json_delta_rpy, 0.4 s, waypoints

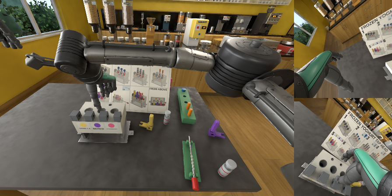R 514 67 174, 0 1 -100, 98 -21 0, 59, tips 15 10 125, 24 84 125, 7 84 126, -10 41 65, -22 40 59. L 580 316 339, 1 0 -100, -100 1 -1, 96, tips 15 12 123, 21 -106 124, 4 -106 125, -13 -107 122, -28 -104 102. Base. Head -12 28. Camera 158 -18 434, 78 -19 -60, -21 -98 3

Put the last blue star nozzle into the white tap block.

{"right": {"position": {"x": 10.9, "y": -140.7, "z": 28.7}, "rotation": {"roll": 0.0, "pitch": 0.1, "yaw": 0.0}, "thumb": {"thumb_x": 0.1, "thumb_y": -0.5, "thumb_z": 0.0}, "index": {"index_x": 0.0, "index_y": 0.2, "index_z": 0.0}, "middle": {"middle_x": 0.0, "middle_y": 0.1, "middle_z": 0.0}, "ring": {"ring_x": 0.0, "ring_y": -0.1, "ring_z": -0.4}, "little": {"little_x": 0.3, "little_y": 0.0, "little_z": -0.3}}, "left": {"position": {"x": 0.1, "y": -0.8, "z": 0.1}}, "base": {"forward": 0.0, "left": -0.1, "turn_left": 0.0}}
